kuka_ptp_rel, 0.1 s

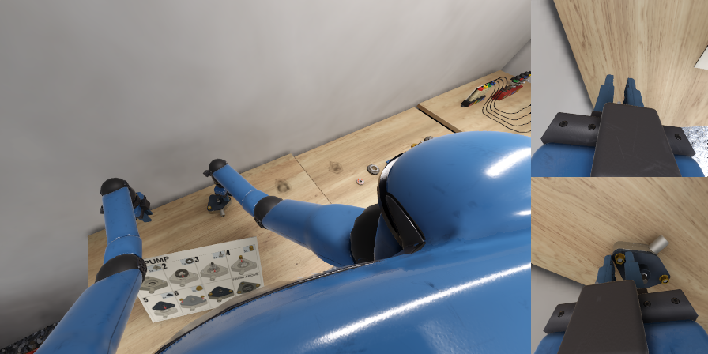R joints -13 34 46 0 -80 149, 605 -97 63, 0 0 -100, -69 73 0, 20. L joints 3 36 52 0 -88 -110, 640 245 117, 0 0 -100, -96 29 0, 20. Torso joints 845. Base. Head -28 55. Camera 95 -34 910, 51 -27 -82, -47 -88 0

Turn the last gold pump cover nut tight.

R: PTP_REL {A1 0.63, A2 -1.64, A3 4.10, A4 -0.01, A5 -2.41, A6 -7.18}
R: GRIP(35.8)
